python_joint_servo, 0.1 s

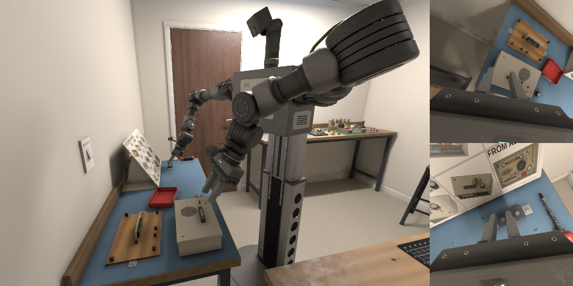R joints 32 84 -91 114 -2 -48 -62, 354 -571 46, 48 -31 -82, -53 -85 1, 20. L joints 105 40 -124 127 -45 -27 -18, 506 207 226, 42 -24 -88, -14 -97 20, 34. Torso joints 886. Base. Camera 762 638 518, -52 -81 -27, -84 54 0
right.servo_j([0.563, 1.466, -1.580, 1.984, -0.034, -0.835, -1.080])
right.gripper.move(0.020)
left.servo_j([1.840, 0.703, -2.158, 2.216, -0.790, -0.465, -0.317])
left.gripper.move(0.034)
torso.move(0.886)
base.move(0.000, 0.000, 0.000)

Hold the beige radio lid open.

right.servo_j([0.591, 1.516, -1.551, 2.043, -0.115, -0.842, -1.039])
left.servo_j([1.800, 0.545, -2.149, 2.146, -0.881, -0.401, 0.137])
left.gripper.move(0.031)
